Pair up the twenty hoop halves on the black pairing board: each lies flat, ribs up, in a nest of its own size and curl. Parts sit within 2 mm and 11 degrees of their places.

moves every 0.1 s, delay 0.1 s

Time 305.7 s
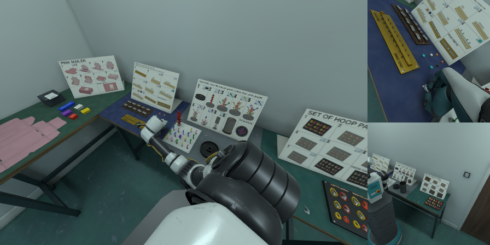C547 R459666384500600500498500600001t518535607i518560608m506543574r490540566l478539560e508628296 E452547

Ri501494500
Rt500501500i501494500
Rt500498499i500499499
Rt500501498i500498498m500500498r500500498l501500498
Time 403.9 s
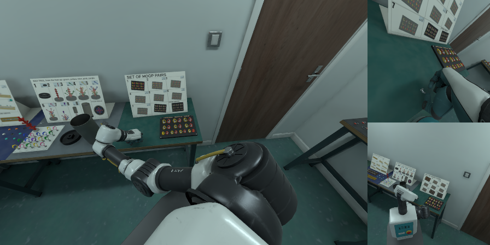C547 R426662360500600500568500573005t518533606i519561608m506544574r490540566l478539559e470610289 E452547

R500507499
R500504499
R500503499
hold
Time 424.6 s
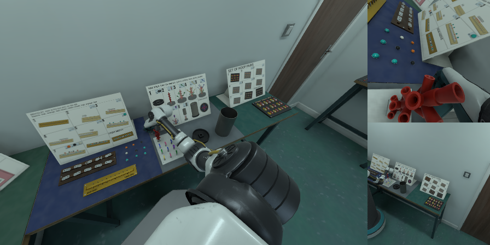C547 R446666380500600503401500510007t518531606i518563608m506544574r490540566l478539559e514620313 E452547

hold
hold
Rt500505500i500495500
hold
hold
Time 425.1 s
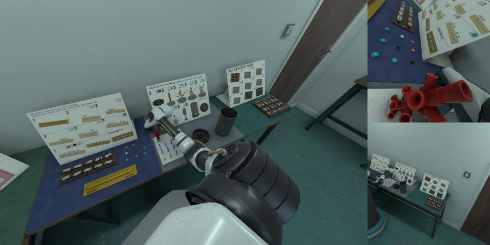C547 R446666380500600503401500510006t518531606i518562608m506544574r490540566l478539559e514620313 E452547

Rt500502500i501495500
Ri501495500
Rt500501500
Rt500498499i500499499
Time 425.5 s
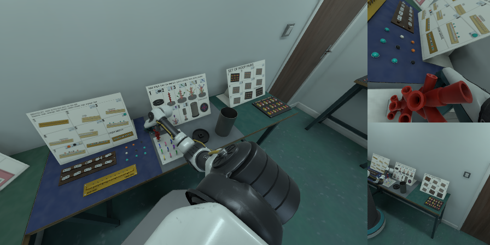C547 R446666380500600503401500510000t518535607i519556608m506544574r490540566l478539559e514620313 E452547

Rt500500499m500500498r500500498l501500499
Rt500502499i500498499m500500497r500500497l501500498
Rm500500497
Rm500500497r500501498l500500498
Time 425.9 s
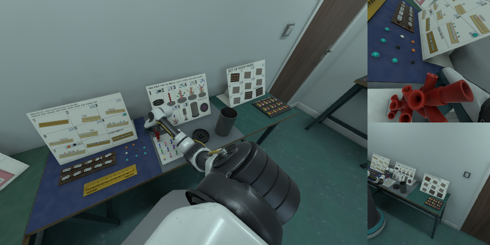C547 R446666380500600503401500510000t518535606i519556607m507544572r490540564l479539558e514620313 E452547

Ri500498499r500501498
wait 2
R500498499
R500497499
R498497499500502500500
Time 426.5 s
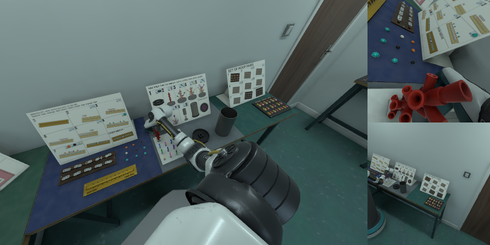C547 R446666380500600503401500510000t518535606i519555608m507544570r490541562l479539556e514620313 E452547

R496497499500504501500l500501499
R493498498499505501500i500499500
R491498498498507500500
R488498499498510500500i500499500
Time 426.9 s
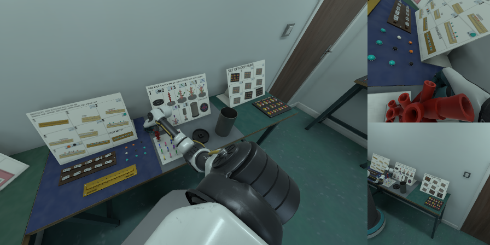C547 R445666380500600503401499514000t518537606i519554607m507544569r490541562l478540556e513621312 E452547

R485498500498512501500i500499500
R483499500497514501500t500501500i500499500
R482499501497515501500i500499500
R482499502497516501500i500499500
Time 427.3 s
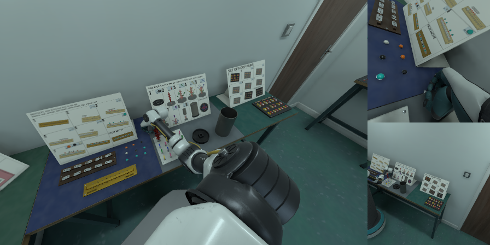C547 R439666381499600499405499530000t518537605i519553607m507544569r490541562l478540555e508621310 E452547

R482498503497516501500i500499500
R484498503498516502500t500501500
R486498504499516502500i500499500
R490499504499516501500
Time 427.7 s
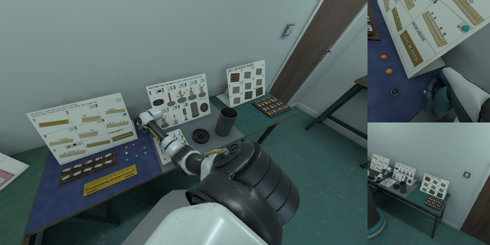C547 R432666382496600494414500551000t518538606i519552607m507544569r490541562l478540555e501620309 E452547

R492499503499515500500
R496499501500510500500t500501500i500499499
R498498500
hold
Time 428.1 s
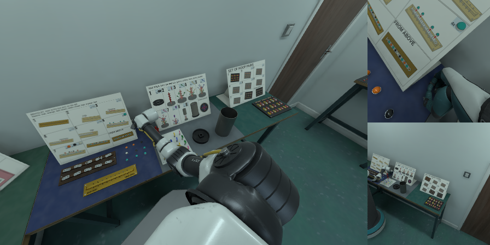C547 R429666384494600494425500567000t518538605i519552607m507544569r490541562l478540555e497619307 E452547

Ri500499500
R500498499500500500500
R500496498
R500494498
R501491499
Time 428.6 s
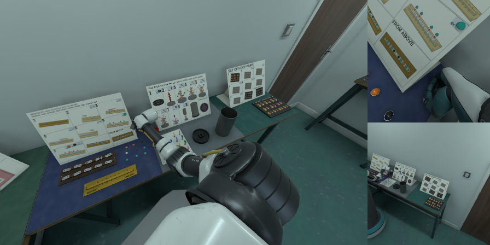C547 R429666384494600494426500567000t518539605i519552607m507544569r490541562l478540555e497619307 E452547

R500491499
R500493499
hold
hold
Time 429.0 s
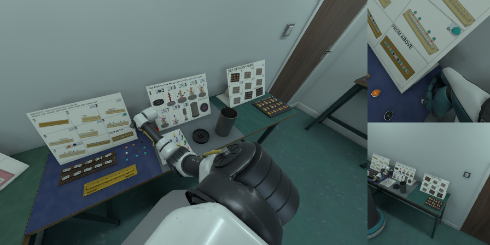C547 R429663384494600494426500567000t518539605i519552607m507544569r490541562l478540555e497619307 E452547

hold
R502493497501501499500
R504487495502502499500t500498500i500503500m500500501r500500501l500500501
R507483492502502498500t500494501i499508501m500500502r500499503l500500502
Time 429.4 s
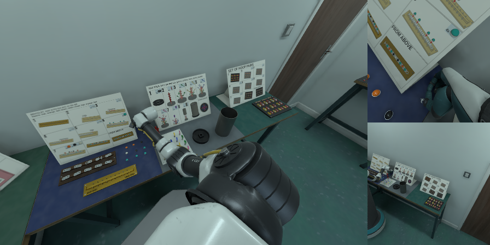C547 R429662383495600495426500568000t518539605i519552607m507544569r490541562l478540556e497619306 E452547

R509484491502502498500t500492502i499511500m500499504
R507491493502502498500r500499503l500500502
R504498496t500497500m500500502
R501501498500500499500m500501501
